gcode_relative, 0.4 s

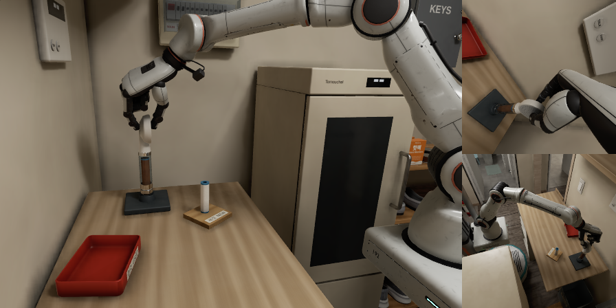R 697 -440 253, 5 -43 -90, 99 12 0, 12, tips 22 41 176, 23 86 178, 9 63 93, -14 58 83, -30 58 75. Base. Camera 653 449 419, -22 -93 -28, -97 23 3

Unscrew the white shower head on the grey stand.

G91 G1 X-0.5 Y-1.1 Z2.0 A-0.2 B0.1 C15.2 S0.0
M100 (middle) 0.1 1.1 -2.6
M100 (ring) -1.1 2.1 -1.4
M100 (little) -1.1 1.9 -2.6
